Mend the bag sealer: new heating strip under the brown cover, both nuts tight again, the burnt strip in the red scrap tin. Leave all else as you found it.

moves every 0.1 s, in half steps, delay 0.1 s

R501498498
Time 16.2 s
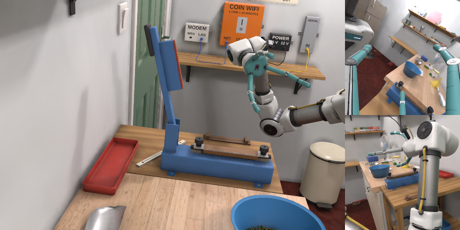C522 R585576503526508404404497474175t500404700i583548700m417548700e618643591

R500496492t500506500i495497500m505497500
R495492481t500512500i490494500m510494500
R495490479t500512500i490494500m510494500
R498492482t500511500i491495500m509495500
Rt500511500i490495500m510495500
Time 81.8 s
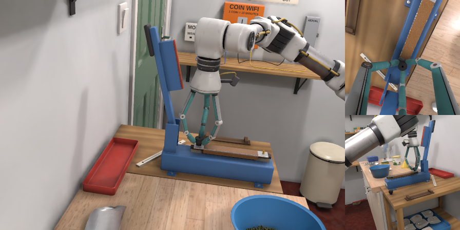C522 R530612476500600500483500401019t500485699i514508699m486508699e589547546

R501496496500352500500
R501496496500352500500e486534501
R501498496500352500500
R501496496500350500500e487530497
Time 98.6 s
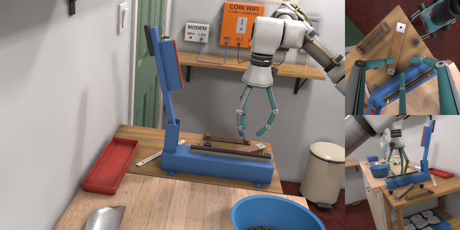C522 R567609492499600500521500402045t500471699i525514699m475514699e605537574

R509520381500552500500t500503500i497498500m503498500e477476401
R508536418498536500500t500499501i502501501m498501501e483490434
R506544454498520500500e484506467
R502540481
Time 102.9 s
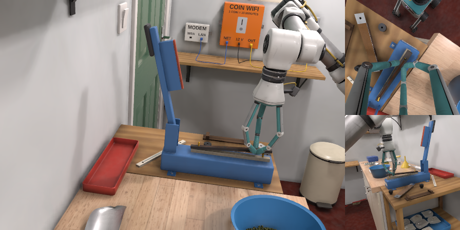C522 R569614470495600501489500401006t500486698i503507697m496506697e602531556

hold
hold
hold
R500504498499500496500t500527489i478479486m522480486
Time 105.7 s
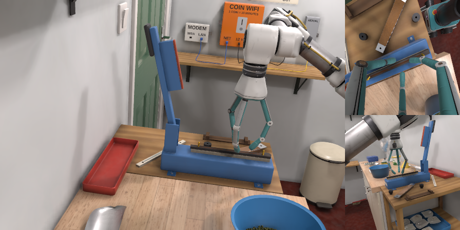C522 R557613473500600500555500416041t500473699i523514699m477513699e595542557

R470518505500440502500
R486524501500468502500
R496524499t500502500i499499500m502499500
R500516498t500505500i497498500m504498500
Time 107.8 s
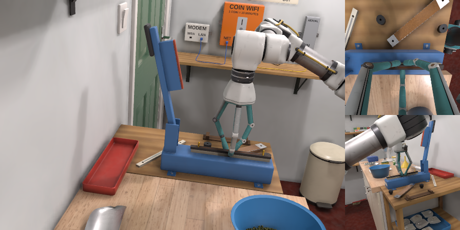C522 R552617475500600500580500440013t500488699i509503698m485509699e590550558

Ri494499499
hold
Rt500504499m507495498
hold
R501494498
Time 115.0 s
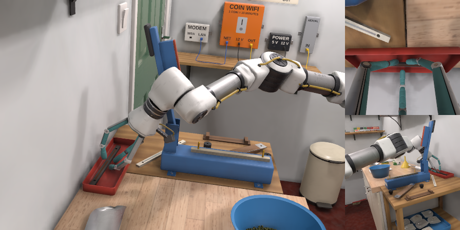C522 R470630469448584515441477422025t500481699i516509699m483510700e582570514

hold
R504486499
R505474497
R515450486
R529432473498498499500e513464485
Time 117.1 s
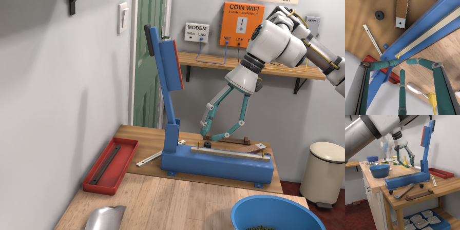C522 R536605476457590489522499403025t500481699i517509699m483510700e599541567

R493500629532440505500e545534605
R481502623530444505500e542536591
R482502588521460503500
R491500549
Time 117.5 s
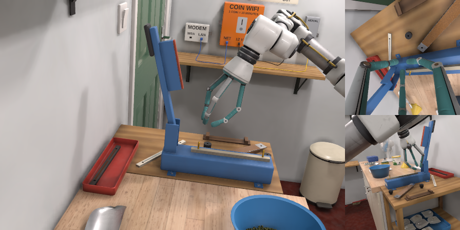C522 R536605497458590490553515416025t500481699i517509699m483510700e607545584

R497498515506492501500
hold
hold
hold
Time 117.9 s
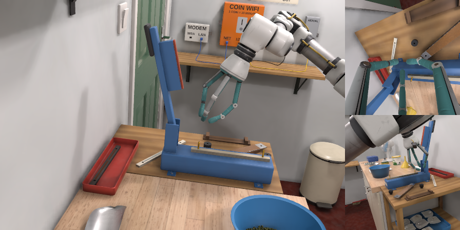C522 R535605501458590490558518420025t500481699i517509699m483510700e609547588

hold
hold
R499498496
hold
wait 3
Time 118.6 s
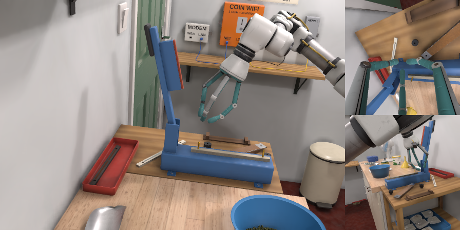C522 R535605501458590491558518420025t500481699i517509699m483510700e608547588

Rt500496501i504502501m497502501
Rt500477505i520512505m481511505
Rt500450505i543525505m457525505
Rt500438500i555532500m444532500
Rt500450495i545526495m455526495
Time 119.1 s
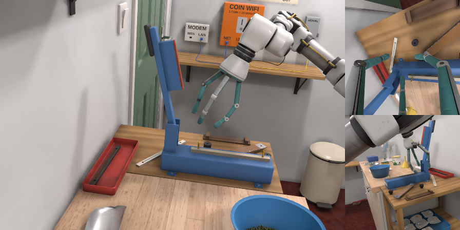C522 R535605501458590491558518420101t500441705i549528705m451528706e608547588

Rm476514494
hold
Rt500498499
hold
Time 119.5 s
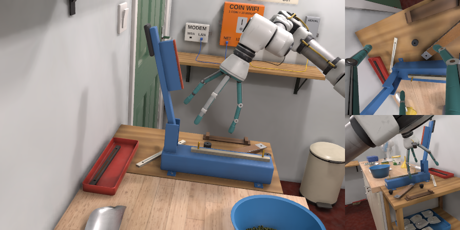C522 R535605501458590491558518420175t500404700i583548700m417548700e608547588

R496502499501498498500t500505500i495497500m505497500
R486510503504494491500t500511500i490495500m510495500
R479518507507492486500t500512500i491495500m510494500
R472522511509490484500t500511499i491495499m509495499
R472524511508490482500t500511500i491495500m509494500
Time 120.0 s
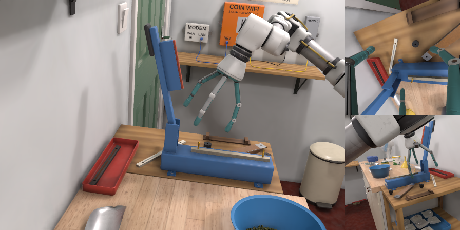C522 R533607502463592491561517422155t500416700i573542700m428542700e606548586

R472522511508490482500t500512500i491495500m510494500
R472524511508490482500t500513500i490494500m511494500
R472524511508490482500t500512500i491495500m510494500
R472524511508490482500t500512500i491494500m510494500
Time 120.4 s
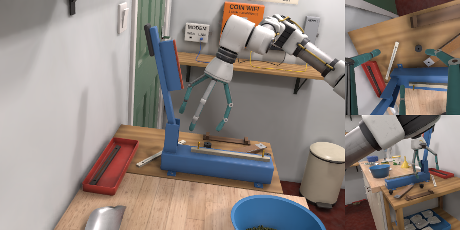C522 R529611504472596493566514426128t500430700i562536700m439535700e603550583

R472524511508490482500t500512500i490494500m511494500
R472526511506488482500t500512500i490494500m510494500
R472524511506488482500t500512500i490495500m510494500e471518466
R474526510506490482500t500512497i490494500m510494500e474520467
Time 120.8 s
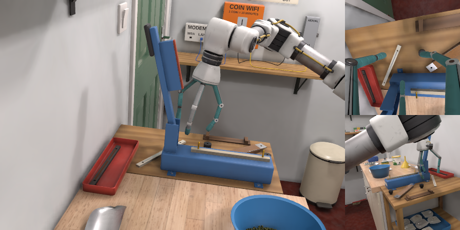C522 R525616506483598496572510431097t500447699i550528700m453527699e598553578

R474526510506490482500t500512487i490494499m511494492e473516461
R477530507505492485500t500512477i490494489m511494482e473520465
R477532507505492487500t500512473i490494478m510494471e474528469
R483532506504492489500t500511482i490494471m509495477e478526474
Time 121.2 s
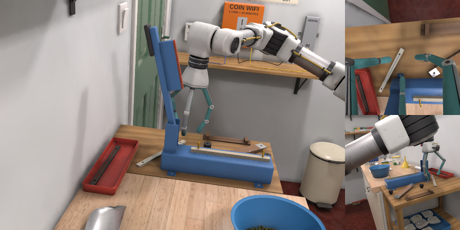C522 R521620508493600498576504435063t500464685i536521697m468518690e594555572

R487532505502494491500t500503492i491495479m507496487
R490536502503496493500t500502499i497499491m502499497
R494538501t500502500i498499498m502499500
R498538500t500502499i498499499m502499499
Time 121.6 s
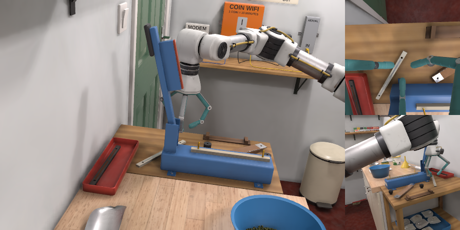C522 R519626509499600499579500438041t500473667i524514668m478513667e590559568

R500536498t500507496i491494496m509495496
R501538498t500502499i498499499m502499499
R501540498t500506498i495497498m505497498
R501532498t500497502i503502502m496503502
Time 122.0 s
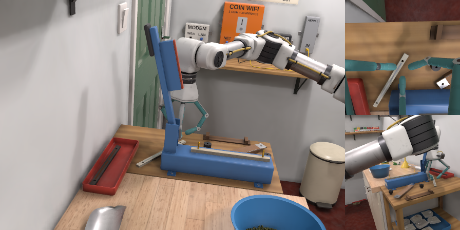C522 R518633510500600500579500438028t500479665i518510665m483510665e589562569

Rt500497502m496502502
hold
hold
hold
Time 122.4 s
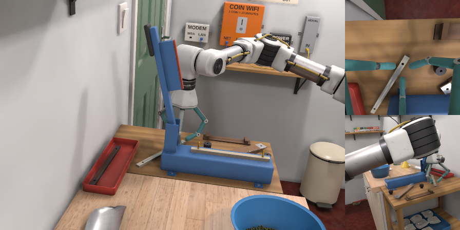C522 R518637510500600500579500438035t500476667i521512667m479512667e589565569

R502506500
R502512500
R502520500e495508497
R501520498
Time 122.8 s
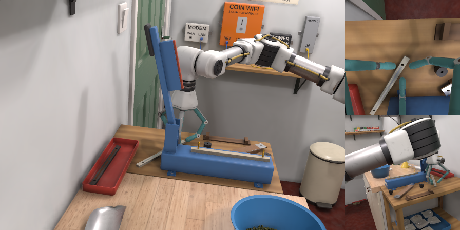C522 R518638510500600500579500438035t500476667i521512667m479512667e589565570

R501516498
R501512498500498500500
hold
hold
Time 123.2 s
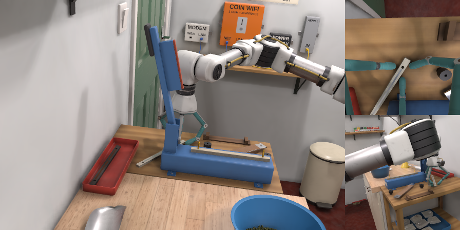C522 R518641510500600500579500439035t500477667i521512667m479512667e589566570

Rt500499501
Rt500502501i498499500m502499500
Rt500504501i496498500m504498500
Rm504498500
Rt500504500i496498500m504498500
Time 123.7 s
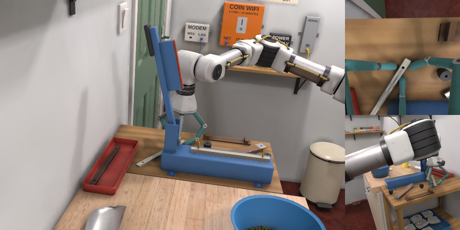C522 R518641510499600500579500439027t500480667i517510667m482510667e589566570

Rt500504500i496498500m504498500
Rt500504501i496498501m504498500
Rt500504501i496498500m504497500
Rt500498501i496497500m500499500
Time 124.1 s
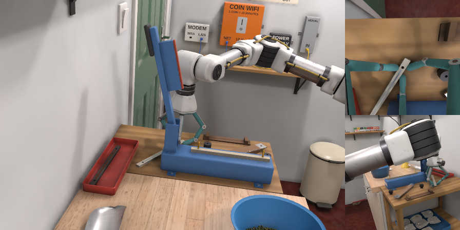C522 R518641510500600500579500439019t500484667i514509668m486509667e589566570

Ri496497500m499500500
Ri496497500
Ri496497500
R501502498i496497500
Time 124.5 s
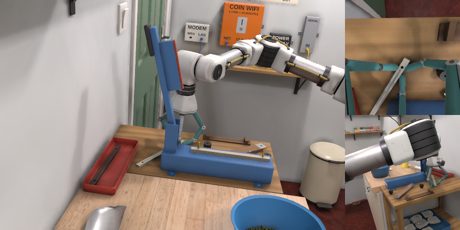C522 R518641510500600500579500439018t500482667i510507668m486508668e589566570

Ri496496500
Rt500501500i499498499m501499499
Rt500503499i497497498m504498498
Rt500504498i497497497m505497497
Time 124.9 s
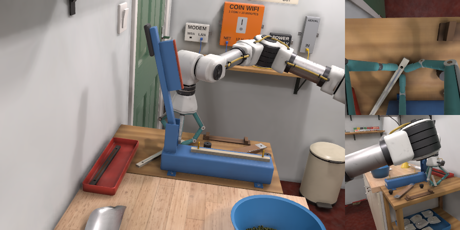C522 R518641510500600500579500439016t500482667i508506668m486508667e589566570

Ri497496497
Rm502498500
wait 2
R505500503
R506498509500498500500
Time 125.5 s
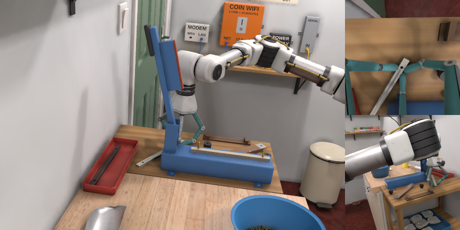C522 R518641510500600500579500439012t500483666i507506667m490506666e589566570

R509498521502496500500
R511498530500492500500
R514498542500490500500
R516498550500488500500
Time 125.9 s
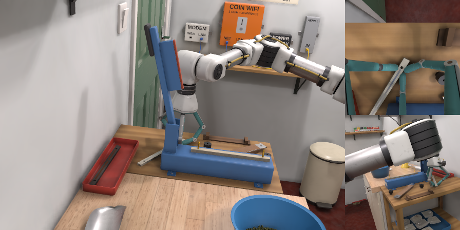C522 R519641513500600500581500441012t500483666i507506667m490506666e590566572

R515498554500486498500
R515498554500486498500e521502538
R514498550500488500500
R514498542502488500500
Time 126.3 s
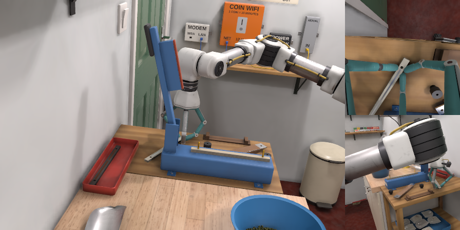C522 R521641522500600500585500447012t500483666i507506667m490506666e594567581

R512498532
R507500523502494500500
R505500513500496500500
hold
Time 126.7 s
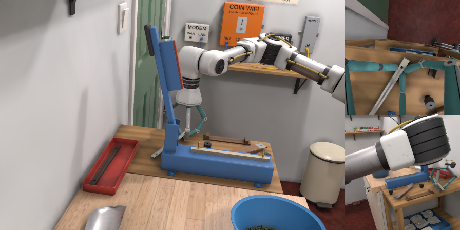C522 R523641528500600500587500451012t500483666i507506667m490506666e596567584

hold
hold
Ri498497499m501499499
Rt500501500i499499500
Rt500499500i501500500m499500500
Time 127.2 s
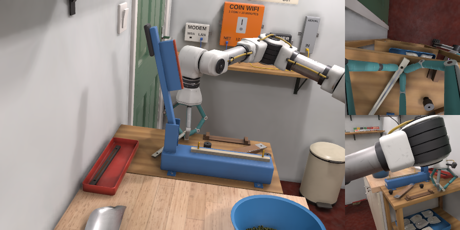C522 R523641529500600500588500452012t500483666i506506667m490506666e596567584

R501498498t500498500i502501500m498501500
Rt500497500m498501500
Rt500497500i503501500m497501500
Rt500494500i507503500m493503500
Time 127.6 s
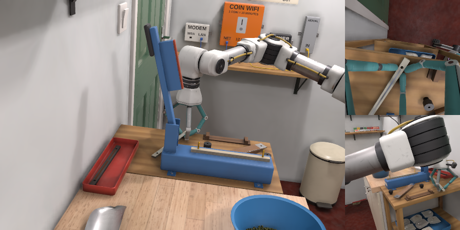C522 R523641529500600500588500452015t500481666i508507667m489507666e596567584

Rt500490502i513506501m491505501
Rt500490502i510504501m493504501
Rt500492502
R501498498t500495502i502500500
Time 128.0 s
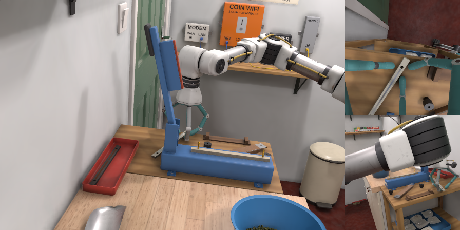C522 R523641529500600500588500452036t500472666i519512667m480512667e596567584

R500488498
R499478496
R492472483t500499501
R484472465t500504499
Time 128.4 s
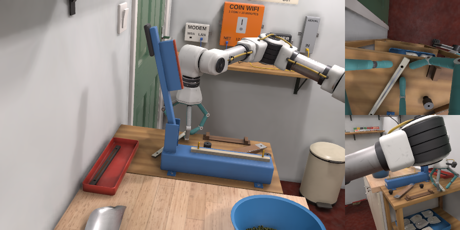C522 R523640529500600500588500452040t500468668i521512667m479512667e596567584

R472480443t500506499
R462492427t500506499e461500429
R456498416e455502414
R456500416t500502500
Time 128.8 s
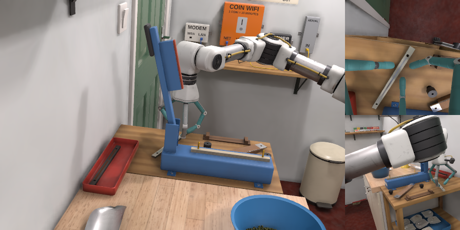C522 R519637521500600500588500452037t500474668i521512667m479512667e592566577

R470498439
R484500465
R495498487
hold
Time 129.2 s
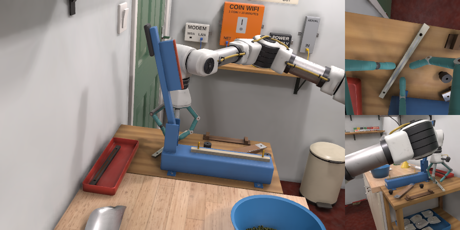C522 R513637511501600500588499452035t500476667i521512667m479512667e587566566

hold
hold
R502504500500502502500
R500510500
R500518500
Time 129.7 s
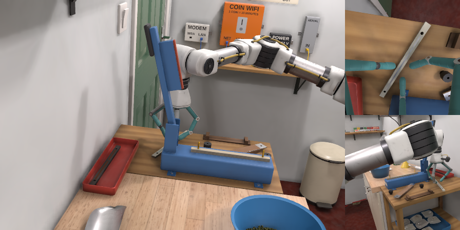C522 R513637511500600500588500452035t500476667i521512667m479512667e587566566

R501520498500502500500
R501518498
R501512498
R502506500
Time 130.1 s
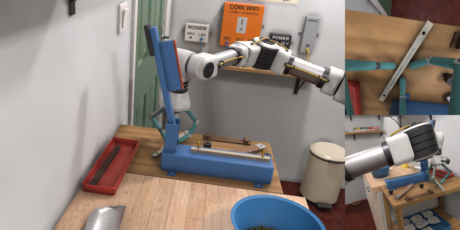C522 R513640511500600500587500451035t500476667i521512667m479512667e587568566

hold
hold
Rt500502500i498499500m502499500
Rt500504501i496497500m504498501
hold
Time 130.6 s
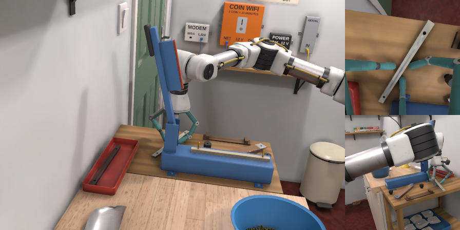C522 R513641511500600500587500451033t500477667i520512667m480512667e587568566

Rt500504501i496498500m504497500
Rt500505500i496498500m504497500
Ri496498500m504497500
Rt500504500i496498500m504497500
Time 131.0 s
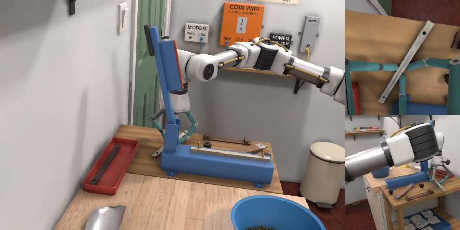C522 R513641511499600500587500451021t500483667i515509667m486508668e587568566

Rt500499501i500499500m505497500
Ri501500500
Rt500502499i497498498m502498498
Rt500505498i494497497m503497497
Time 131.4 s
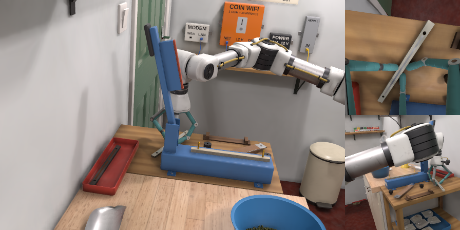C522 R513641511500600500587500451018t500483667i514508668m489507668e587568566

Ri495497498m502498497
Ri498497499m502497498
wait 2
R503492495
R503484495
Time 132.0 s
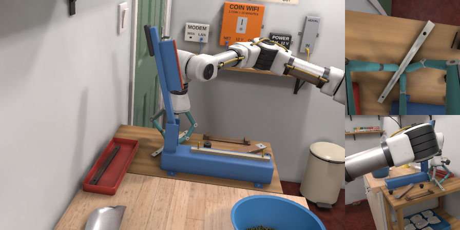C522 R513641511500600500587500451014t500484667i510507666m490507667e587568566

R501474498
R505462497500504500500i500496500m501496499
R527450494500522500500e512468507
R553438488500546500500e523454521
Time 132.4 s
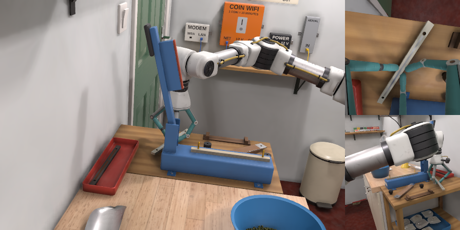C522 R513638511500600500587500451014t500484667i510507667m490507667e587567566

R573430479500566500500e531442526
R583430470500578500500e532440521
R582436456500588500500i500497499m500496499e526442506
R581444444500594498500e524442497
